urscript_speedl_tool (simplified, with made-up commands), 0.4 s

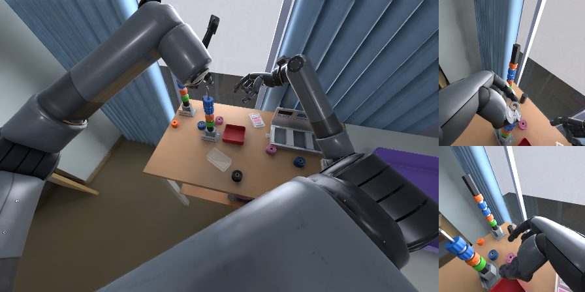R 90 387 516, -69 63 -37, -39 11 91, 33, tips 17 12 123, 27 80 125, 6 44 75, -13 40 66. L -47 278 442, 47 73 50, 82 -14 -56, 8, tips 17 -28 124, 25 -62 125, 6 -44 68, -13 -41 60. Base. Head -27 56. Camera 578, 0 83 56, 100 0 0

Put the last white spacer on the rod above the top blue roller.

right: speedl(in_tool([0.000, 0.000, 0.000, 0.00, 0.00, 0.00]), a=5)
right: rq_move(168)
right: set_thumb([0.000, 0.000, 0.000])
right: set_index([0.000, 0.000, 0.000])
right: set_middle([0.000, 0.000, 0.000])
right: set_ring([0.000, 0.000, 0.000])
left: speedl(in_tool([-0.017, -0.004, 0.028, 0.00, 0.00, 0.00]), a=5)
left: rq_move(255)
left: set_thumb([0.000, 0.000, 0.000])
left: set_index([0.000, 0.000, 0.000])
left: set_middle([0.000, 0.000, 0.000])
left: set_ring([0.000, 0.000, 0.000])
set_base([0.000, 0.000, 0.000])
set_head([0.00, 0.00])
